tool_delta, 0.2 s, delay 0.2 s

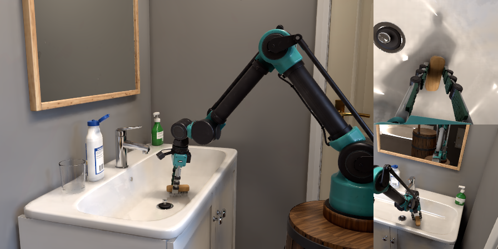R -51 487 1382, -14 97 19, -14 -21 97, 36. Camera 1228, 0 16 99, 100 0 0

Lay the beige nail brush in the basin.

R500499504500500500514
